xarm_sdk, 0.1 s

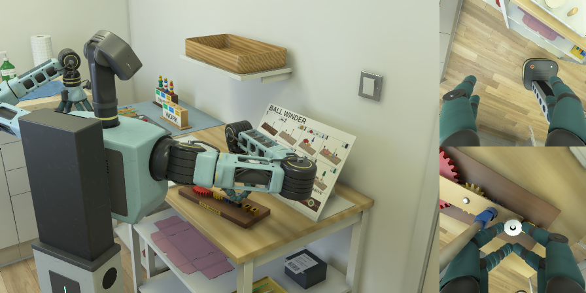R 369 -234 875, 0 0 -100, 22 -98 0, 23, tips 19 -19 131, 19 20 131, -19 6 126, -19 -7 127. L 302 370 1046, 0 0 -100, 0 -100 0, 112, tips 19 66 131, 19 -66 131, -19 -66 131, -19 66 131. Base. Camera -819 -806 1620, 81 43 -40, 47 -88 0
right.set_servo_cartesian([369.5, -233.7, 875.1, 179.8, 0.2, 12.7])
right.set_gripper_position(176)
right.move_thumb(18.7, -19.1, 130.7)
right.move_index(18.6, 20.2, 131.1)
right.move_middle(-18.6, 6.3, 126.4)
right.move_ring(-18.6, -7.1, 126.5)
left.set_servo_cartesian([302.3, 370.3, 1046.2, 180.0, 0.1, 0.0])
left.set_gripper_position(850)
left.move_thumb(18.6, 66.1, 131.0)
left.move_index(18.6, -66.1, 131.1)
left.move_middle(-18.6, -66.1, 131.1)
left.move_ring(-18.6, 66.1, 131.0)
base.move(0.0, 0.0, 0.0)

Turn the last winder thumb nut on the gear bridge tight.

right.set_servo_cartesian([372.9, -241.8, 875.8, 179.8, 0.2, 40.0])
right.set_gripper_position(217)
right.move_thumb(18.7, -22.6, 130.7)
right.move_index(18.6, 23.2, 131.1)
right.move_middle(-18.6, 9.9, 126.4)
right.move_ring(-18.6, -10.6, 126.6)
left.set_servo_cartesian([301.9, 370.4, 1046.3, 180.0, 0.1, 0.0])
